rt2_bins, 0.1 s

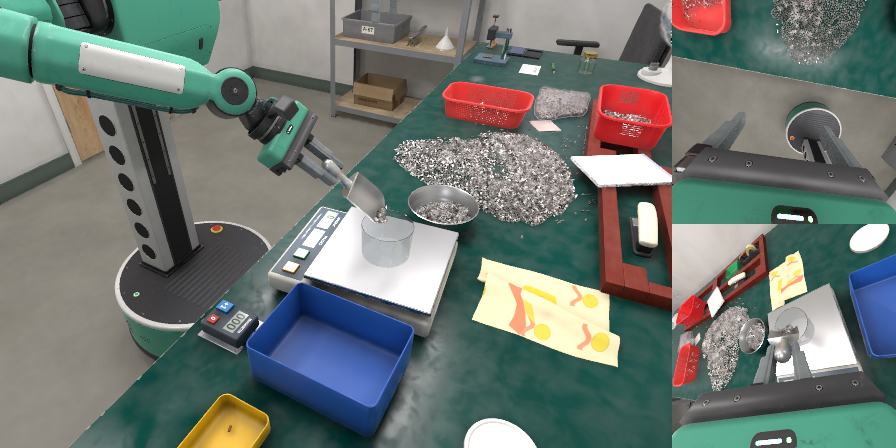R 715 -248 250, 65 37 -66, 8 -90 -42, 22. L 518 404 358, 0 0 -100, 0 -100 0, 110. Camera 1043 -832 648, -38 70 -61, 88 48 0

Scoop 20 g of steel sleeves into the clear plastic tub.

0 129 128 126 136 135 120 228 128 128 128 128 128 128 0
